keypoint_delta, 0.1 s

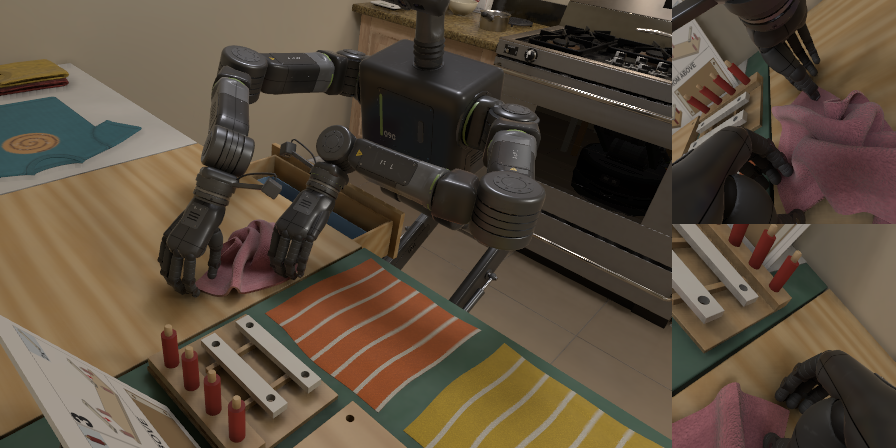R -175 573 691, 3 100 5, -49 5 -87, 33, tips 15 23 124, 21 71 125, 4 71 125, -12 72 122, -27 74 109. L -33 571 757, -4 100 -6, 54 7 84, 34, tips 15 -22 124, 21 -72 126, 4 -71 125, -13 -72 122, -28 -74 109. Base. Camera 739, 5 54 84, 100 -9 0

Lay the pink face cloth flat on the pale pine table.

R500501500502500504497501496t500500500i500500500m500500500r500500500l500499500 L500501500503500504498499497t501501500l501500500 B500500500
